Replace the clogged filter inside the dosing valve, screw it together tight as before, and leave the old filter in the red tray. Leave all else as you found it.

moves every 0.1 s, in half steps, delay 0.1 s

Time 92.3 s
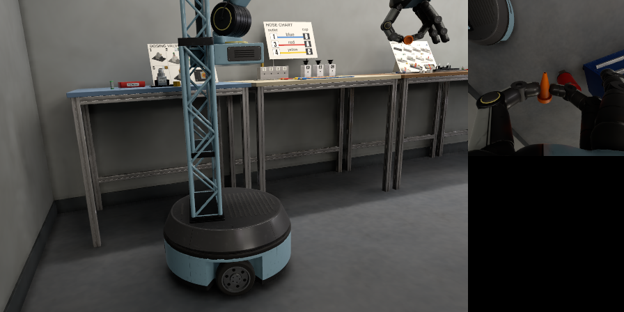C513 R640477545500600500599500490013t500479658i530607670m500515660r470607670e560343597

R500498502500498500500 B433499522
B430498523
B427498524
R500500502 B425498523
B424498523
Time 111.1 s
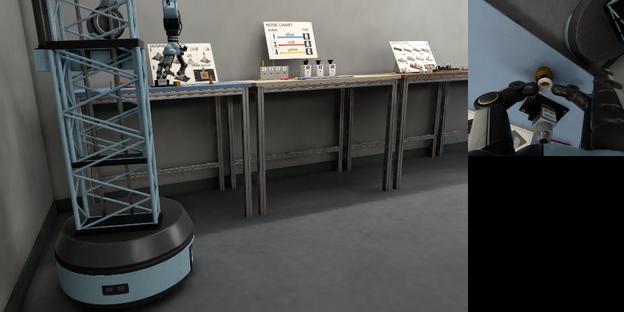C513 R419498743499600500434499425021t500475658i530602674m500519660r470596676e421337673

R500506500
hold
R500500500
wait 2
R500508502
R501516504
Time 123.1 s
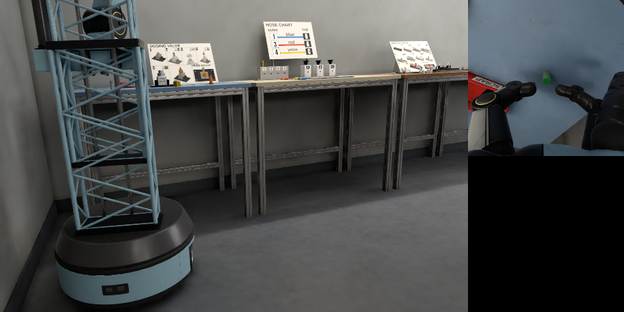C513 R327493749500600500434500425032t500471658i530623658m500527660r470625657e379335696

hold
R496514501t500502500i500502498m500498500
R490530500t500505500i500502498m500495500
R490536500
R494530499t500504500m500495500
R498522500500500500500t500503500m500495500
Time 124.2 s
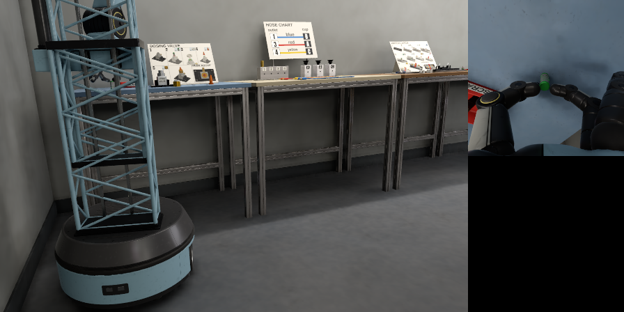C513 R326501749500600500434500425015t500478658i530622659m500516660r470625657e377339703

Rt500500499m500499499
Rt500501499i500501499m500497498r500498502
Rt500502498i500498501m500496497r500493506
Rt500504498i500496503m500494497
Ri500495504r500492506
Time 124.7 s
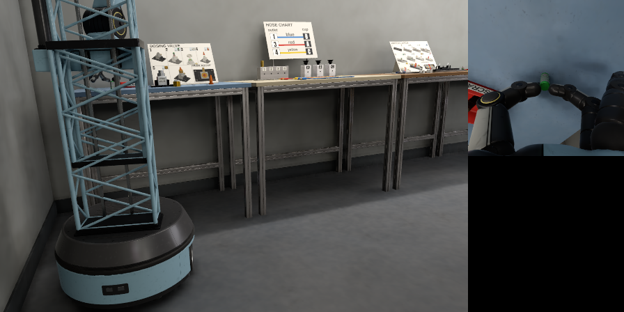C513 R326501749500600500434500425012t500479658i530620661m500514660r470623659e377339703

R500498500i500496503m500493497r500492506
R502490500t500505498i500497502m500492496r500492506
R504480501i500497502r500492505
R513466502i500499501r500492505
R523456506r500492505
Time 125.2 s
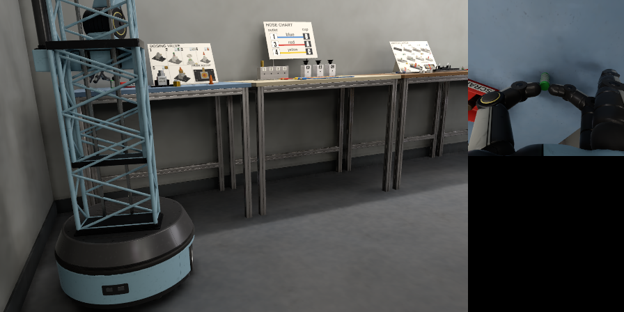C513 R326499749500600500434500425012t500479658i530608670m500514660r470611668e377338701

R546458510i500501499r500492505
R567466515r500492504
R584470518
R595466520i500497502
R599464522i500495503r500496502
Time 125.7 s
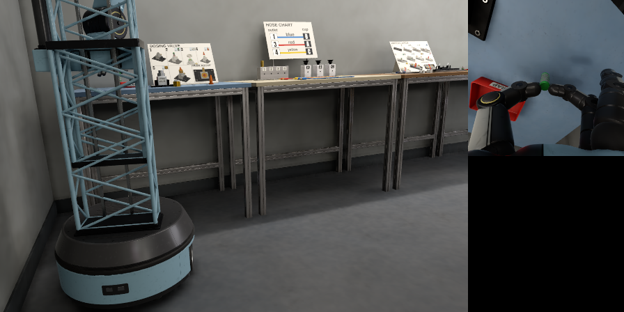C513 R339490752500600500434500425012t500479658i530608670m500514660r470598675e386333691

R601464521
R601464523
R603464523
R601466521i500498501
R599466522
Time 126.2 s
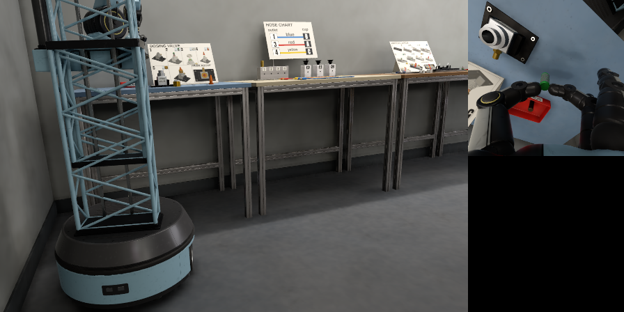C513 R368479758499600500434499425012t500479658i530603673m500514660r470595677e399330678

R591468521
R584470518
R571478514i500498501
R559488512
R540506509
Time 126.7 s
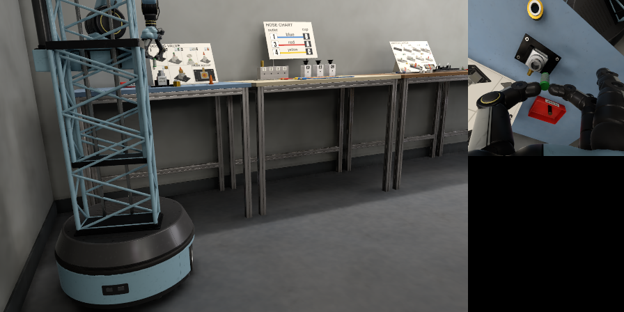C513 R388472762499600500434499425012t500479658i530601674m500514660r470595677e404330674

R525520506
R513522502
R504516501
R500508502
hold
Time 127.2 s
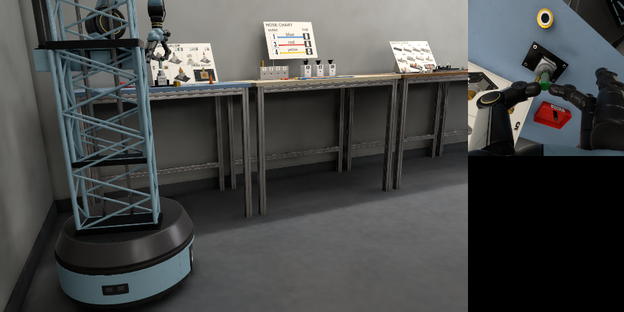C513 R395476763500600500434499425012t500479658i530600674m500514660r470595677e408332676

hold
R500500498
hold
hold
R498502500
R498504502
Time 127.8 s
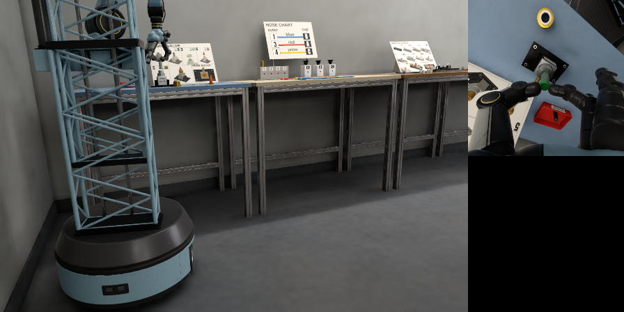C513 R395476763500600500434500425012t500479658i530600674m500514660r470595677e408332676

R498506502
R500506500
R500508498
R500508500
R498510500
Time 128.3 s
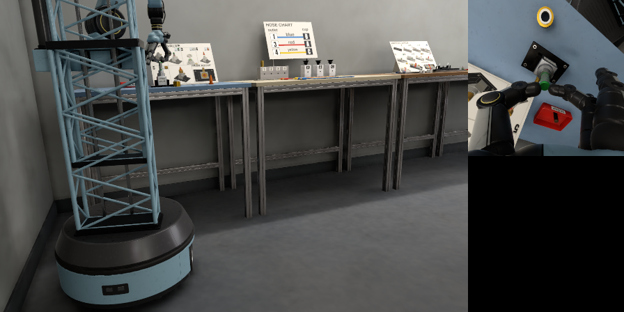C513 R395478763500600500434500425012t500479658i530600674m500514660r470595677e408333677

R500512498
R500518498
R500524500
R500526500
R500524498
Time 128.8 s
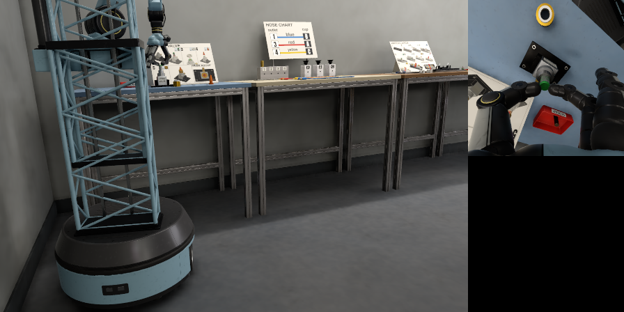C513 R395483763500600500434500425012t500479658i530600674m500514660r470595677e410335680

R500518498
R500514500
R500508500
R500504500
hold
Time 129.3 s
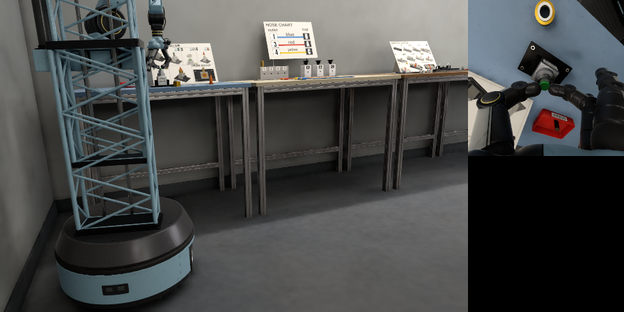C513 R394486763500600500434500425012t500479658i530600674m500514660r470595677e410336682

hold
Rt500503499m500496498
R500502500500498500500t500501500m500499500
Rt500499500m500501500
R500500500500500500500
Rt500498500m500502500
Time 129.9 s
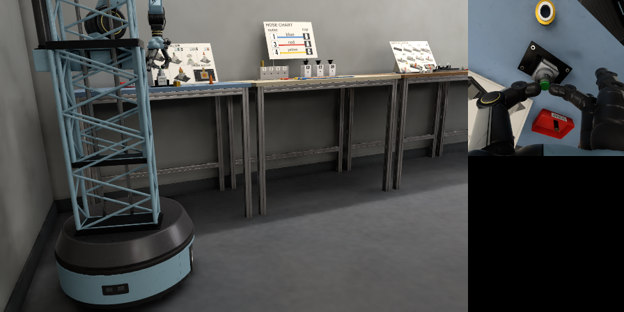C513 R394486763500600500435500424013t500479658i530600674m500515660r470595677e410336682

R500498500t500498500m500502500
R502492500t500495500i500510494m500507500r500512493
R502482500t500492500i500515491m500510500r500517491
R505472495t500494500i500519487r500521487
R512468488t500497500i500515489r500516489
R527482479r500513490
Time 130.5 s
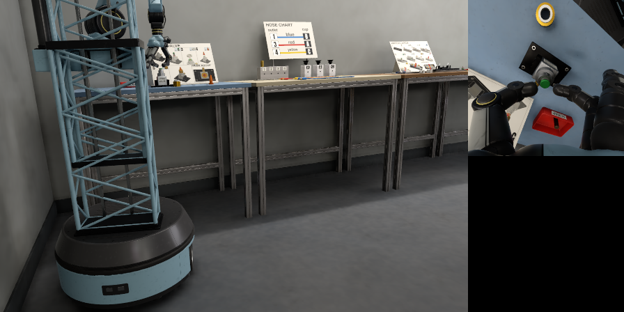C513 R395482763500600500434500424029t500472658i530616664m500525660r470613667e409334678

R543502468i500506495r500509493
R558520458i500503497r500506495
R566526448i500502498
R566528446i500501499
R561528451i500504496r500501499
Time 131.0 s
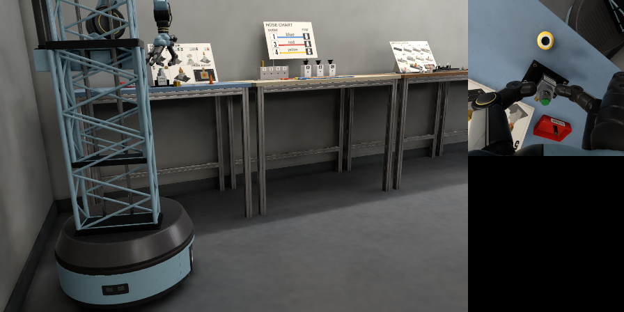C513 R408485752500600500435500424031t500472658i530622660m500526660r470624658e413333671

R552530461i500504496
R541530469
R527532479i500504496
R514534489i500503497e522514510
R505526495
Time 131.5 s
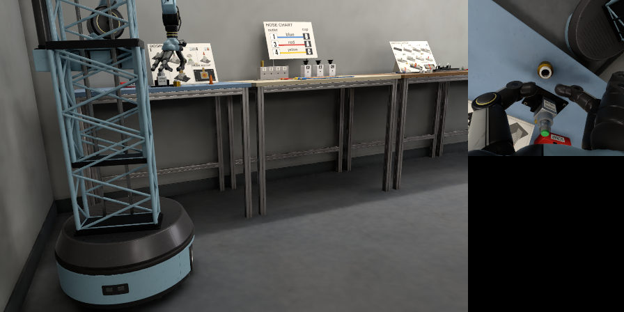C513 R419493744499600500435500424031t500472658i530622660m500526660r470625657e419335670

R504516497
R500506498
hold
R500500500i500503497
hold
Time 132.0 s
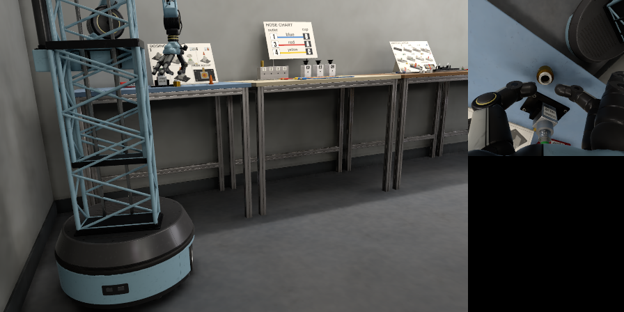C513 R420496743500600500435500424031t500472658i530620661m500526660r470625657e420336671

hold
R500510500i500503497
R498522500
R498530500
R498530500i500503497
R500526500
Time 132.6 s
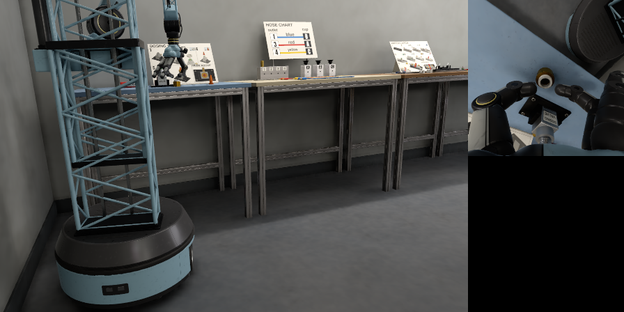C513 R419500743500600500435500424031t500472658i530619662m500526660r470625657e422338674

R500518500i500503497
Ri500503497
R500502500i500503497
hold
Ri500505496
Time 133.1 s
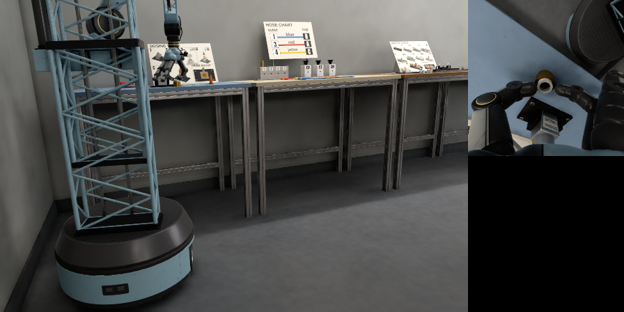C513 R419504744500600500435500424031t500472658i530615665m500526660r470625657e423340677

Rt500502500i500509492m500498500
Rt500505500i500509492m500495500
hold
Rt500504500m500495500
Rt500503500m500495500
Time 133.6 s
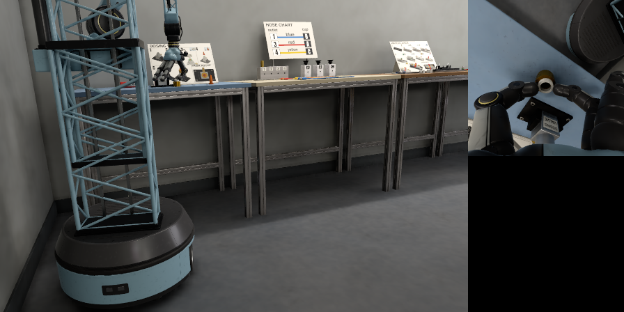C513 R419504744500600500435500424023t500476658i530620661m500522660r470625657e423340677

Rt500499499i500504496m500498499r500499501
Rt500501498i500502498m500495497r500495504
Ri500499501m500496497r500493506
Rt500503499i500498501m500495499r500492506
Ri500498501m500496499r500492506
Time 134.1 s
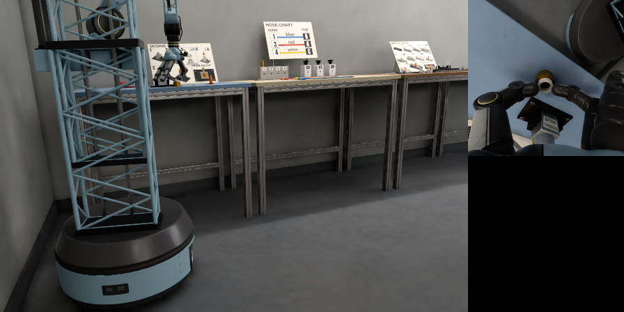C513 R419504744500600500435500424022t500475657i530618663m500520659r470620661e423340677

R500498500t500504499i500497502m500495499r500492506
R500490500t500505498i500492506m500494498r500492505
R500476500m500493497r500492505
R496456501t500505498i500492505m500492497r500492505
R492440503i500493504r500492505
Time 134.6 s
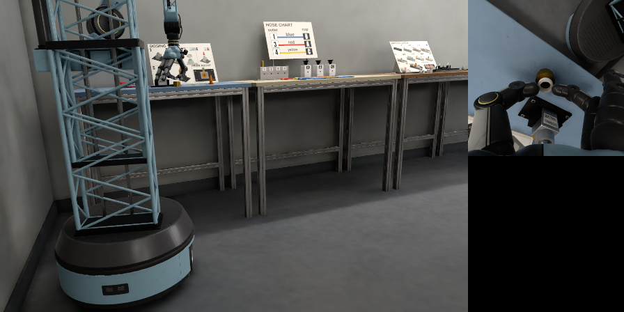C513 R419500744500600500434500424021t500476658i530610668m500520660r470608669e422339675

R487434508i500494504r500492504
R482436513500500500500i500492504r500491504
R477444520
R469452523i500497502r500496502
R464460528i500496502m500492496
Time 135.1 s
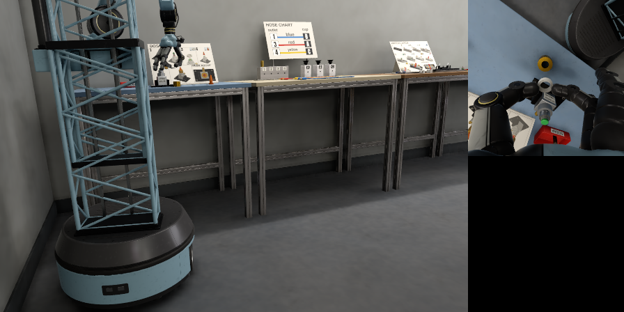C513 R415484747500600500434501425021t500476658i530599674m500520660r470596675e414332667

R457468534
R448476541i500499500r500499501
R441482547i500499500
R441488547i500498500
R446494542
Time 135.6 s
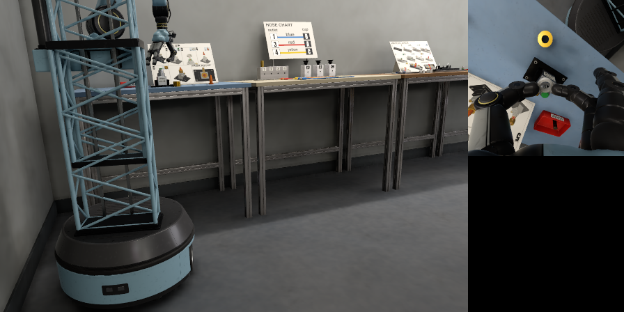C513 R402477757500600500434500425021t500476658i530597675m500520660r470595676e409331670

R461510531
R475522520
R490524510
R494518503
hold
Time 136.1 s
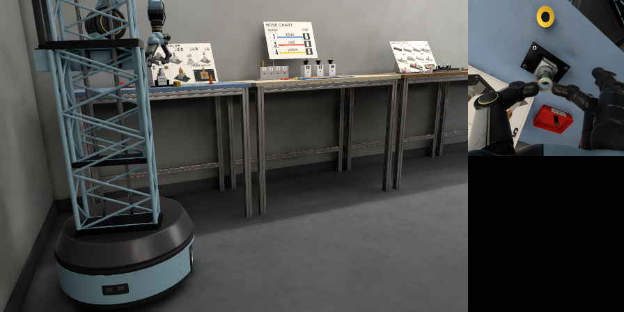C513 R395481763500600500434500425021t500476658i530594676m500520660r470595676e409334678

R500504500
hold
hold
hold
R500508500
R500514500
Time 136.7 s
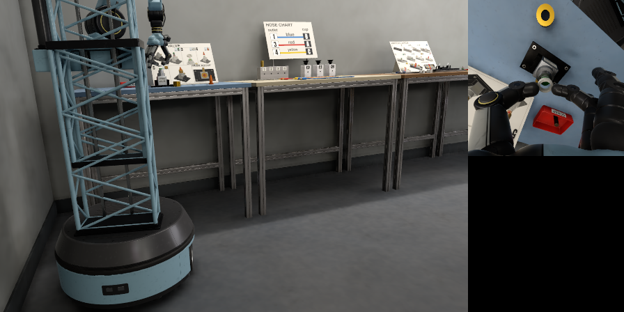C513 R395482763500600500434500425021t500476658i530594676m500520660r470595676e409334679

R500516500
R500510500
R500510500
R500510500
R500512500
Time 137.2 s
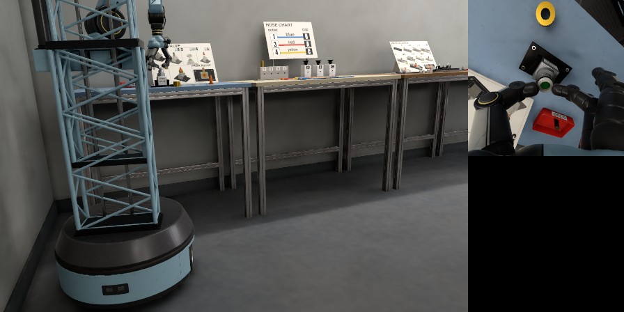C513 R395485763500600500434500425021t500476658i530594676m500520660r470595676e410336681

R500510500
R500508500
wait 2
Rt500505498
Rt500500504i500505498m500501505r500505498
Rt500477518i500515492m500524518r500515492
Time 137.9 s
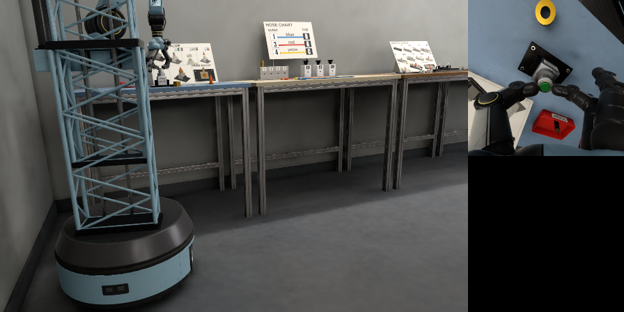C513 R395487763500600500434500424021t500475658i530594676m500520660r470595676e411336683

Rt500450521i500519490m500554521r500521487
R500504500t500440514i500522486m500565512r500521486
Rt500454503i500518487m500548501r500516489
Rt500473497r500511492
Rt500487497m500508498r500506495
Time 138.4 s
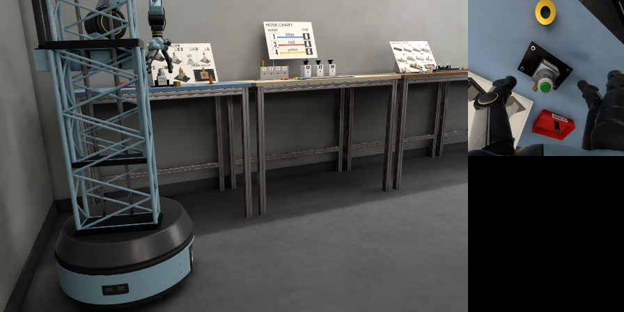C513 R395487763500600500434500424137t500422679i530619662m500582680r470619662e411337683

Rt500493498
R500498500t500499499m500499500
R500488500t500504499m500495500
R500476500t500507500m500491500
R502458500t500509499m500490499
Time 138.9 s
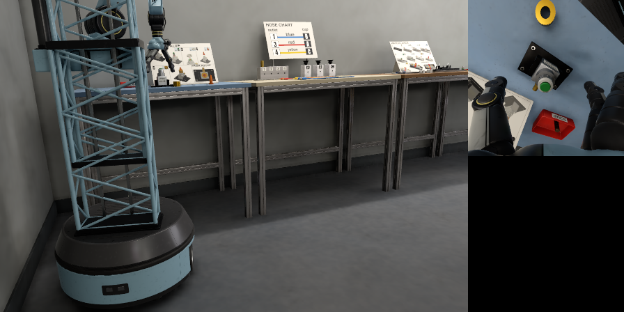C513 R395487763500600500434500425152t500411677i530624657m500588679r470623659e411336682

R506448501t500510499m500490499
R521452505t500509500m500490500
R540468507t500508500m500489500
R565486513t500506500m500489500
R586498518t500506500m500488500
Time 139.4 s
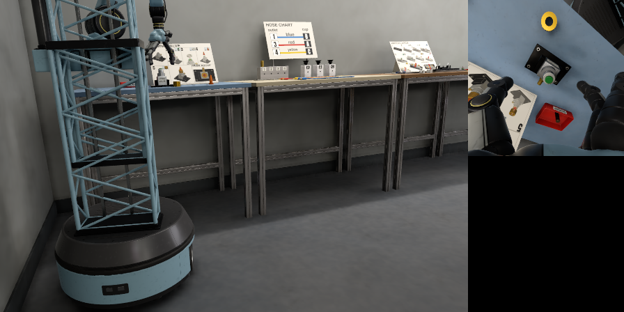C513 R399476764500600500434500424124t500424676i530624657m500571678r470623659e409333675

R603504519t500507499m500489500
R611508522t500508499m500488500
R613506521t500508499m500488500e559530502
R613506521t500508500m500488500
R613506521t500509500m500488500
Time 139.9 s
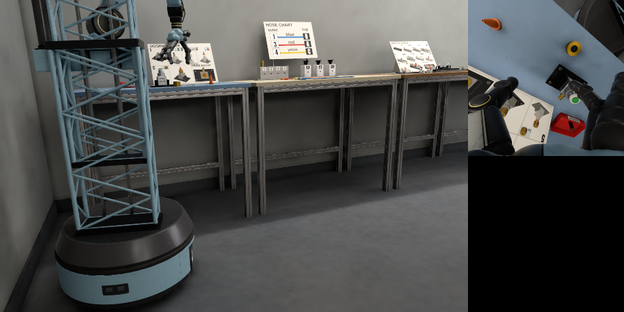C513 R425476769500600500435500424097t500434676i530624657m500554678r470623659e422339676

R609506522t500509500m500488500
R601506521t500510500m500488500
R592506517t500510500m500495500
R578510515t500510500m500495500
R563518512t500510500m500497500
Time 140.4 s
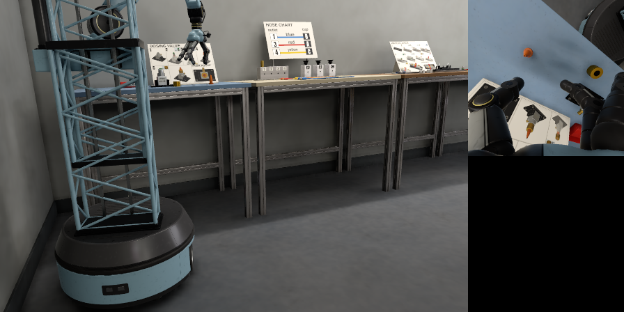C513 R454478774499600500435499424067t500447676i530624657m500538678r470623659e437349678

R550530510t500511500
R538540508t500512500
R525544506t500502500i500499501m500495499r500501498
R513542504t500501500i500500499m500499500r500502498
R504532501t500502500
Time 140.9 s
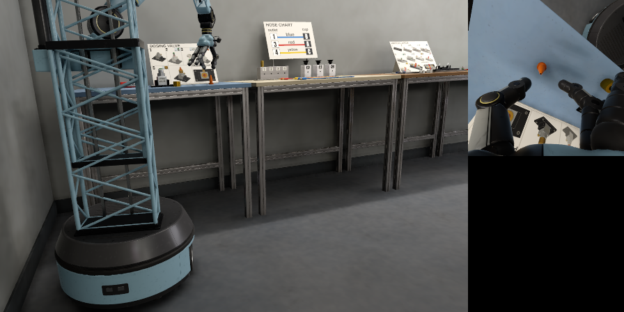C513 R465486776500600500434499424051t500460676i530624657m500534678r470622659e442355681

R500520500t500501500i500501499m500501500
R500508500t500504499i500499501m500495499r500503498
Rt500501500i500501500m500501500r500503497
Rm500501500r500503497
Rt500502501m500503501
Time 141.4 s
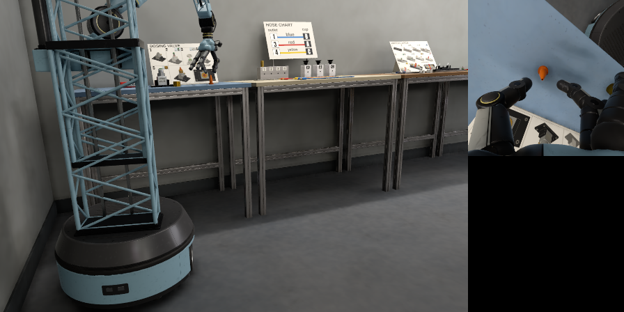C513 R465491776500600500434500424047t500461675i530624657m500531677r470622659e444358683

Rt500502500
hold
R500500500t500502500m500498500
R503504504t500505500m500495500
R505510507m500495500
R506526509t500505500m500495500
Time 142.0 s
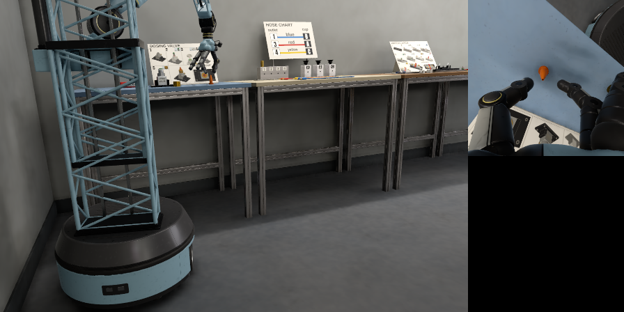C513 R466491777500600500434500424044t500465676i530625657m500531678r470625657e444358683

R503540506t500505500m500496500
R503544504t500502500m500497499
R502540500t500505499i500497502m500492498r500496503
R500532498t500502500i500499500m500499500r500501500
R498526500t500503499i500499500m500497499r500500501
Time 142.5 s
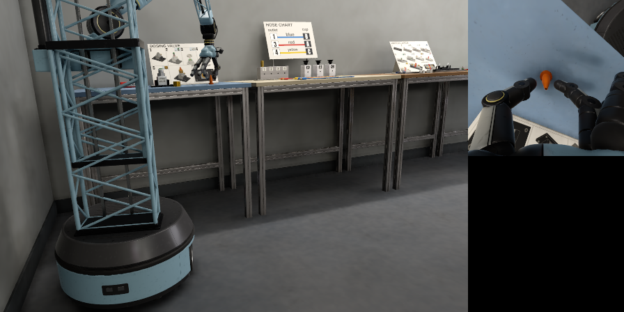C513 R467502778500600500434500425030t500471675i530622659m500524677r470622659e447364687

R498516502t500500501i500502498m500503501r500502498
R500512500
hold
hold
Rr500503497
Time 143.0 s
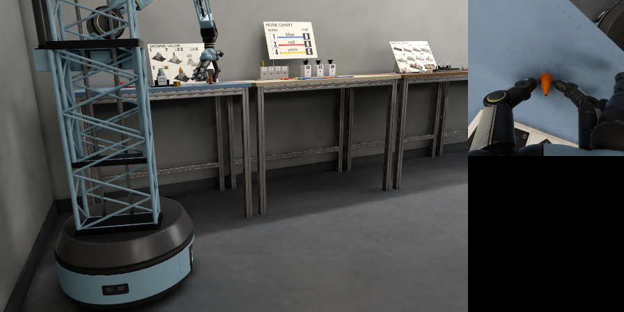C513 R467504778500600500435500424032t500471676i530625657m500526678r470619662e448365688

Rr500503497
Rt500503499m500499500r500506495
Rt500506499m500495500
hold
Rt500505500m500495500
R500500500500502500500t500504500m500495500
Rt500504500m500495500
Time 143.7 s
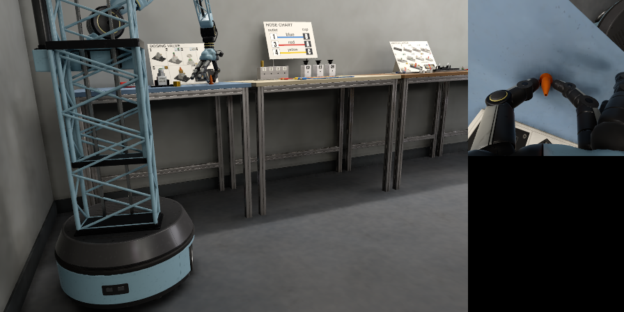C513 R467504778500600500434500425022t500476676i530625657m500521678r470625657e448365688

Rt500504500m500495500
Rt500504500m500495500
Rt500501500m500499500
Rt500503498i500498502m500494497r500498501
Rt500507497i500495504m500488495r500495505
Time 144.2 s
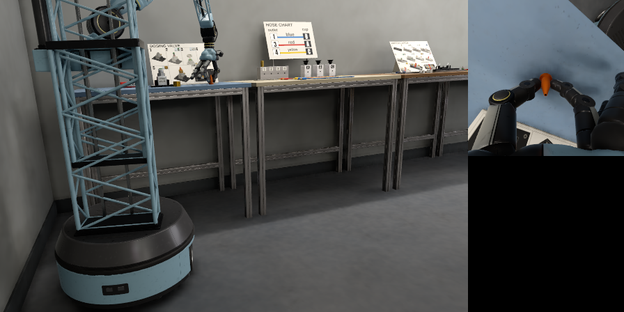C513 R467504778500600500434500425015t500479676i530624657m500517678r470624658e448365688

Rt500509497i500493506m500485494r500492506
R500498500i500492506m500487495r500492506
R498490500t500509497i500492506m500487495r500492506
R498478500i500492506r500492506
R493460497i500492505r500492505
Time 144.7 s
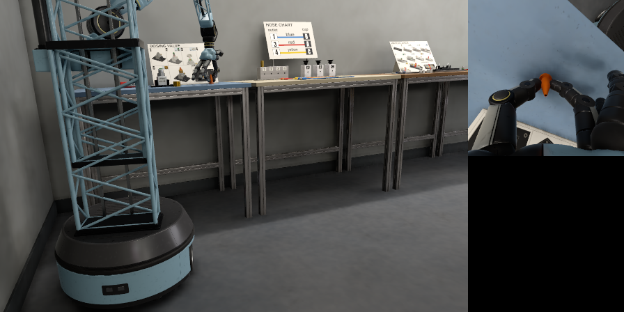C513 R466503778500600500434500425013t500480675i530615664m500516678r470614665e447364688

R487448496i500492505r500492505
R475444496i500492505r500492505
R464450494i500492504r500492505
R454458490i500492504r500492505
R441466486i500493504r500493503
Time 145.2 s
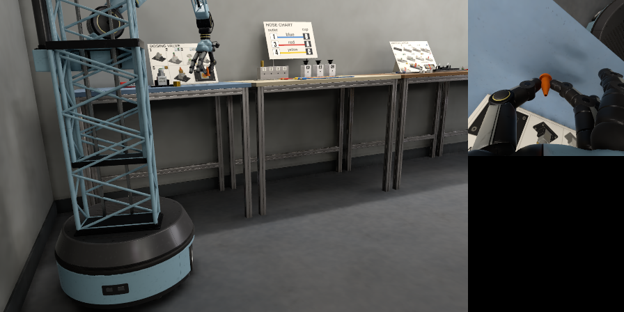C513 R461491777501600500434500425013t500480675i530603672m500516678r470602673e442357684

R424468484e469464483
R410470483i500496503e462462482
R401468480i500496502r500498501e453458484
R397468479e447456485
R397468479e445458485
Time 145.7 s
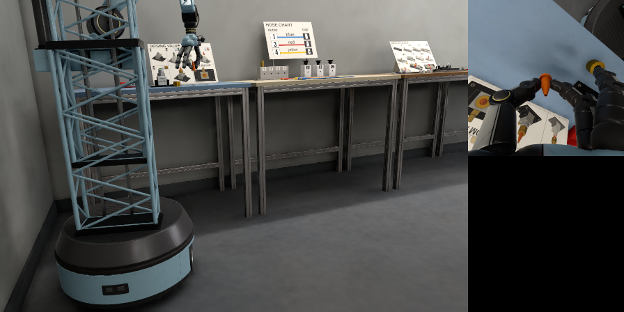C513 R439483773501600500434501425013t500480675i530596676m500516678r470596676e432346680

R397468477
R397468477
R397468479
R405470480
R414474482
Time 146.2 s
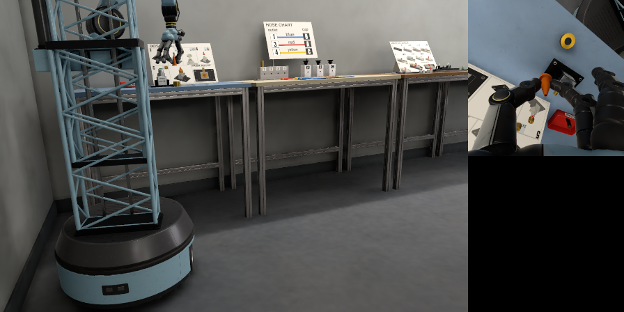C513 R412474767501600501434501425013t500480675i530594676m500516678r470595676e416336675

R424480484
R439488488
R456506493
R473520496
R486524498
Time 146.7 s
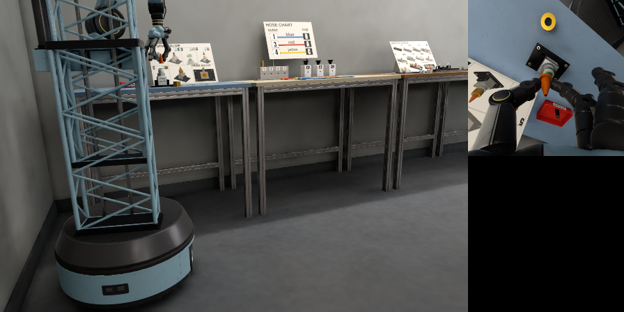C513 R396472764501600500434501425013t500480675i530594676m500516678r470595676e407331673

R493516497
R498508498
hold
R502500502
R502500500
